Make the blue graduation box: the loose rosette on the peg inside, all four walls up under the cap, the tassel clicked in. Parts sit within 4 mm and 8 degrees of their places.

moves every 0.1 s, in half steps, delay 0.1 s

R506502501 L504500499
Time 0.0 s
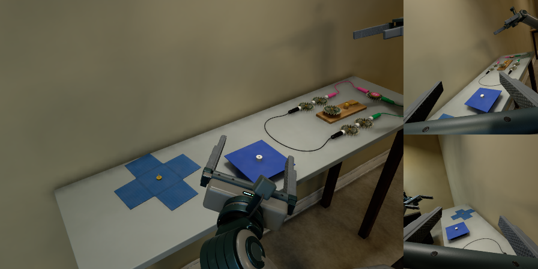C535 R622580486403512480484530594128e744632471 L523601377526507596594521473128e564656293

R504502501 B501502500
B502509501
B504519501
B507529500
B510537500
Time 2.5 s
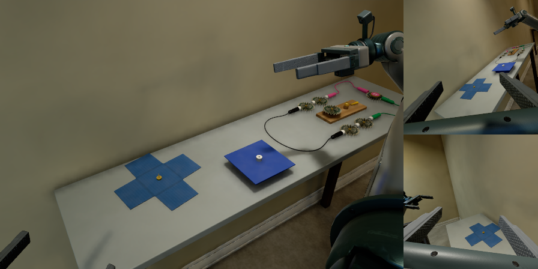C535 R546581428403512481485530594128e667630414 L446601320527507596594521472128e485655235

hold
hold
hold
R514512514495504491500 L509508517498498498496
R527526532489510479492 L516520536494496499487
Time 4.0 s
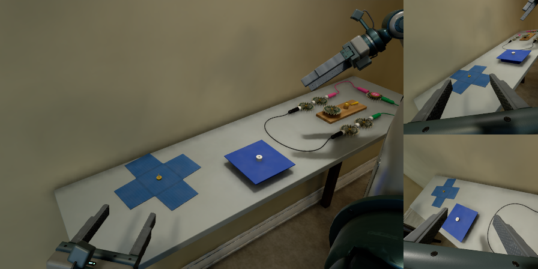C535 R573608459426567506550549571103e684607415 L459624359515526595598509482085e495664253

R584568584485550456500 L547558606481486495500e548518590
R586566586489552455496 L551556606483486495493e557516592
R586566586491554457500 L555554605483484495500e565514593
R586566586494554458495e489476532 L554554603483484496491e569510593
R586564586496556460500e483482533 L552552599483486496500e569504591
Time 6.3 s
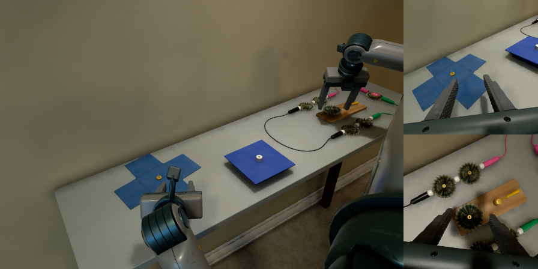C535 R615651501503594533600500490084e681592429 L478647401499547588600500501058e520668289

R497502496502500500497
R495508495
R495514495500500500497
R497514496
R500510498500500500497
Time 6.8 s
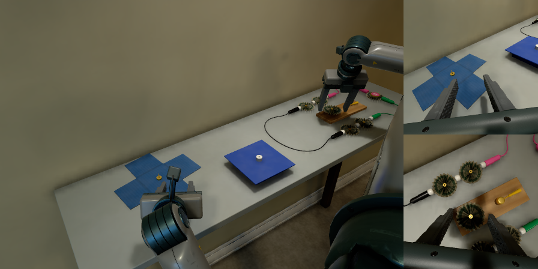C535 R614653501503594533600500490078e681593429 L478647400499547588600500501058e520668289

hold
hold
hold
R500498498500500500497
hold
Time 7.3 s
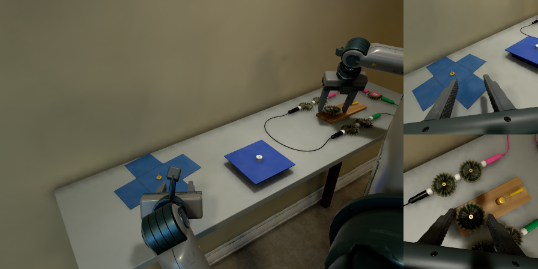C535 R614654501503594533600500490072e681593429 L478647401499547588600500501058e520668289

R500496498500500500497
hold
R502496498500500500497
hold
R502498498500500500497
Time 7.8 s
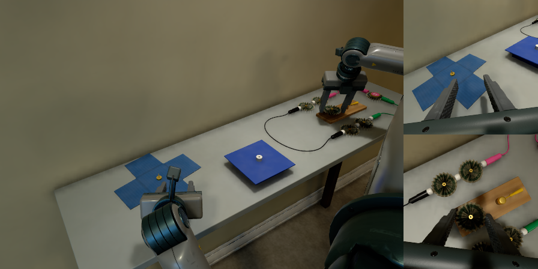C535 R614654501504594533600500490066e681593429 L478647401499547588600500501058e520668289

hold
R500498498502500500497
Re497516496
Re495532493
Re490546489
Re486550490
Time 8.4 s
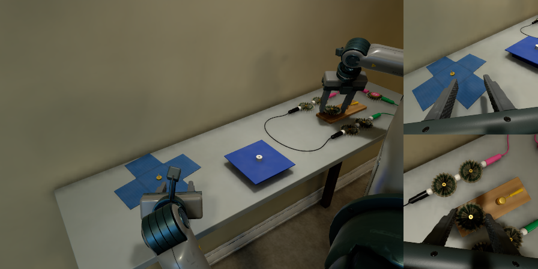C535 R614654501504594534600500490065e680595428 L478647400499547588600500501058e520668289

Re484552488
R499498496e482552489
R499492496e480548491
R497472496e486526500
R487454494500496502500
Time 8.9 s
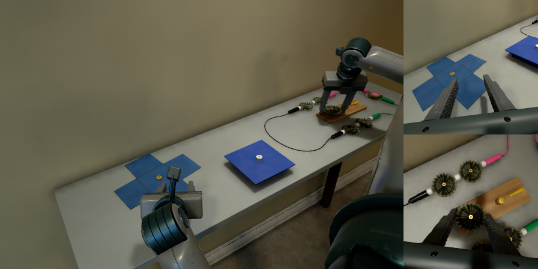C535 R614653501504594533600500490065e677605426 L478647401499547588600500501058e520668289

R453450483500486500500 L499498496
R414460469500476500500
R382476459500468500500
R365488454500464500500
R361494450500462500500e459432573
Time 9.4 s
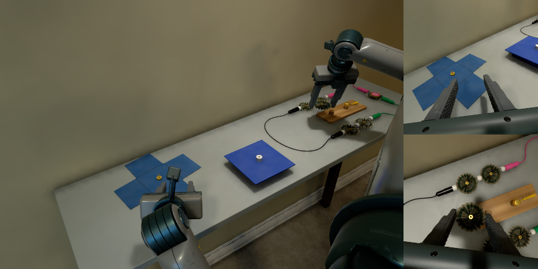C535 R600646496499594534600500504065e673602432 L478647400499547588600500501058e520668289

R365496450498462502500e453416576
R384496455498466502500e455424566
R407496462498472502500e456438553
R422498467498476502500
R426498467498478502500
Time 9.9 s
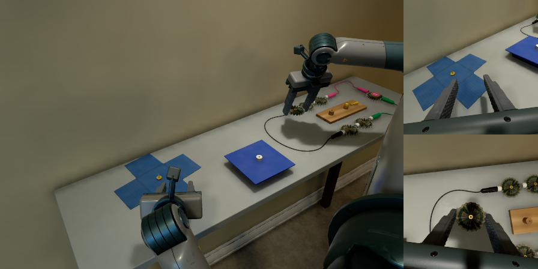C535 R575646488492594533596499528065e664587447 L478647400499547588600500501058e520668289

R415498460498476502500
R402498456500472502500
R389498448500468502500
R376496442500464502500
R370496433500460500500
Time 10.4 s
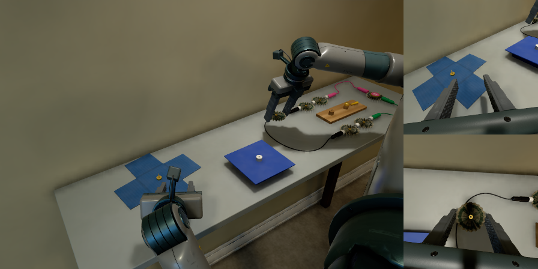C535 R556646480485594529589500546065e650598452 L478647400499547588600500501058e520668289

R368496429502460500500
R367496425500460502500 L501508504
R369496425500460502500e377532517 L500524514
R371496423500458502500e379520515 L500540524
R372496420500458500500e383502518 L500550528
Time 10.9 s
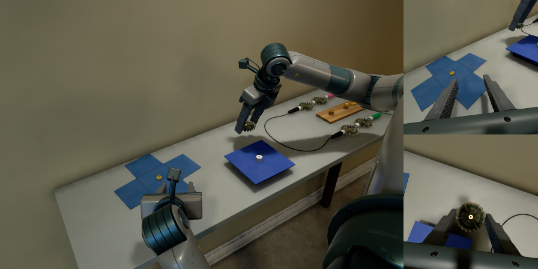C535 R528646465477594524572500569065e624613455 L478649402499547588600500501058e520668289

R374496418500460502500e382500512 L500548524
R376496416500460500500e379504504 L500540514
R376496416500460500500 L501530506
R376496414500460500500 L500524500
R378496416500460502500 L500516498
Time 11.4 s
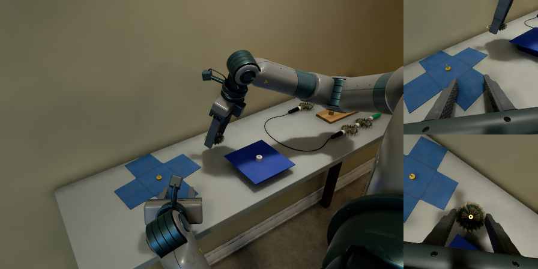C535 R501646449472595516549499587065e598614457 L478658406499547588600500501058e523668288

R378498416500460502500
R378498416500460502500
R376498416500460502500
R382504419500462500500
R391516424500464500500
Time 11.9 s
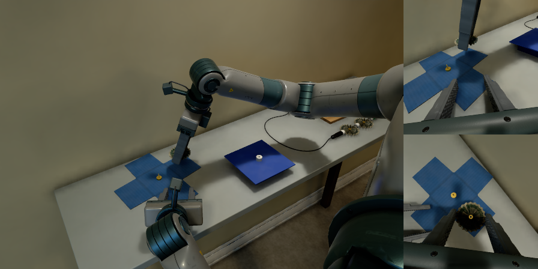C535 R475646432468594507521500598065e573615452 L478658406499545589600500501058e523668287

R418530440500472502500
R452542463
R479538485500492502500
L502514498
hold
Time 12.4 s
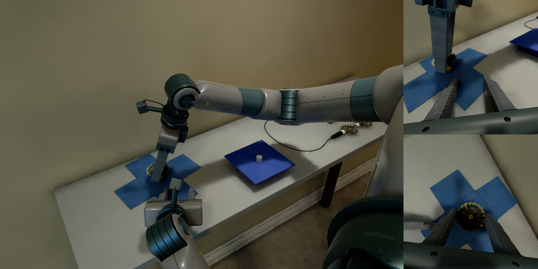C535 R462653422467594503506499600065e559617446 L477658406499545589600500501058e523669287

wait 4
R500500500
hold
hold
hold
R501504504
R503508506
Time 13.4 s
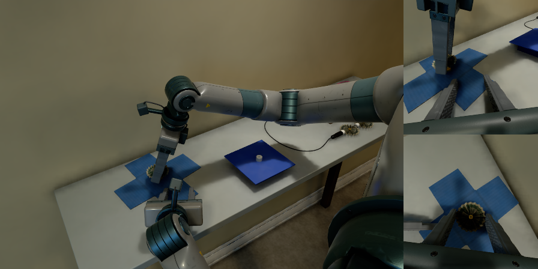C535 R462654422467594502506500600065e560617446 L478658406499545589600500501058e523669287

R503516504
R500520502
R500524500
R500522500
R500516498
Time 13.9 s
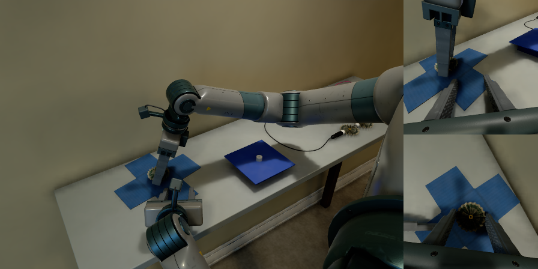C535 R462657423467594502506500600065e561619446 L478658406499545589600500501058e523669287

R500508498500500500513
hold
hold
hold
R502496498
R502476500
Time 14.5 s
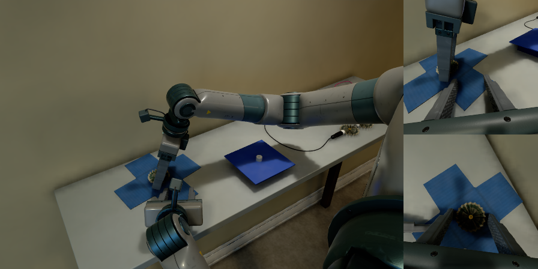C535 R462659423467594502506500600078e561620445 L478658406499545589600500501058e523669287

R500454498500498500504
R488442488501488496500
R474444478504478489504
R462464465506466485500
R458482462505460483505
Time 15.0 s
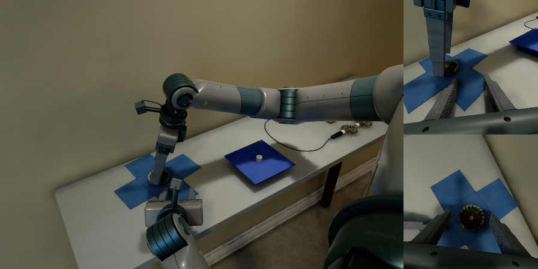C535 R460652422469595501500499600086e557615446 L478658406499545589600500501058e523669287

R455496458505458481500
R455500458507456481505
R455500458507456481500
R455500458507456483505e420468452
R455500460507456483500
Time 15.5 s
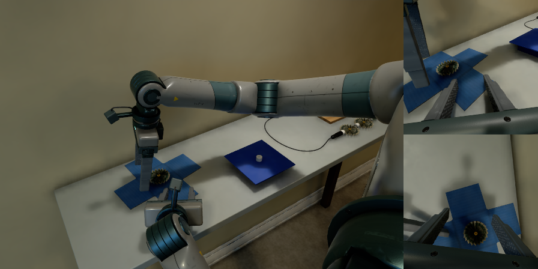C535 R451650414483598498470497595096e540606440 L478658406499545589600500501058e523669287

R455504460507456483505
R455514460505458481500
R460526464505460483500
R472538474504472487500
R484544486503484493500
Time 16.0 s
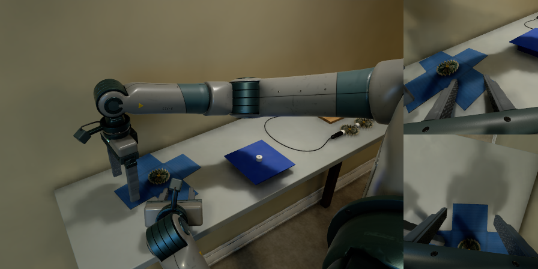C535 R441652405497600499441499581106e524599428 L477658406499545589600500501058e523669287

R495534495
hold
R500506500
hold
hold
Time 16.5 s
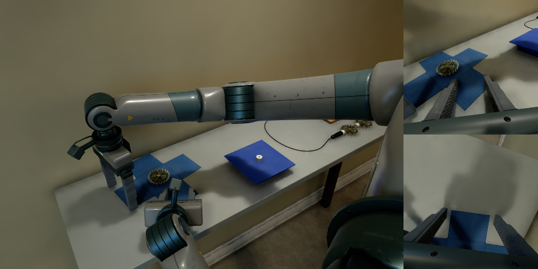C535 R439658404500600500435500576106e521599424 L478658406499545589600500501058e523669287

hold
R502508500500498500496
R502514500
R502518500
R502514500
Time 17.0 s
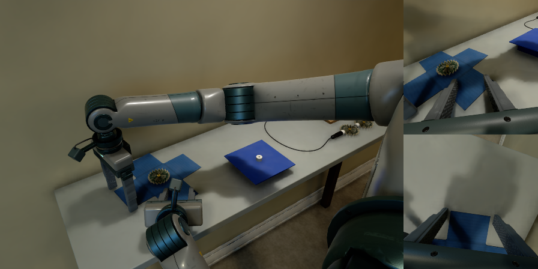C535 R439660404500600500435500576102e521600424 L477658406499545589600500501058e523669287

hold
hold
R502504500502500502496
hold
R500504500500500502496
R500504500500500500500
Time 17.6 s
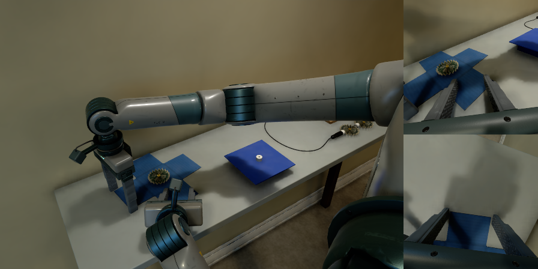C535 R439661403500600500435500576098e521601424 L478658406499545589600500501058e523669287

R498504502500500500496
hold
R500504500500500502496
hold
R500500502500500502496
R500494502
R502482502
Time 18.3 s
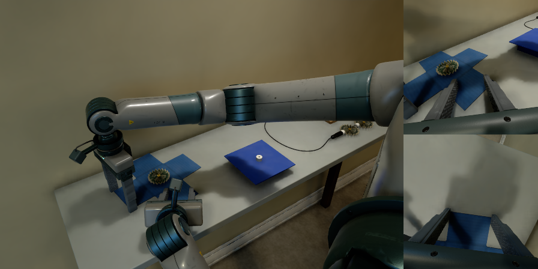C535 R439661403500600500435500576092e521601424 L478658406499545589600500501058e523669287

R505470503
R509458507502500500500
R514452512
R521452519498500502500
R528454524495500507500
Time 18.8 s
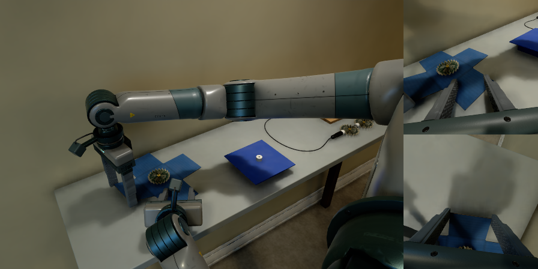C535 R440655404499600500435499576092e522598426 L477658406499545589600500501058e523669287

R533458529488500514500
R537466531479500521500e574528563
R537474531474500528500
R535482529471500535500
R528488524476500528514
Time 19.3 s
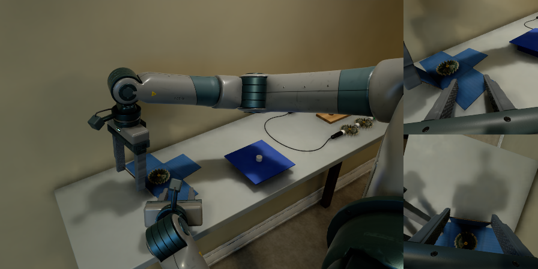C535 R446647409488599490435500576092e534601438 L477658406499545589600500501058e523669287

R518494513485500519500
hold
hold
R509500507502500498500
R525500520505500495500
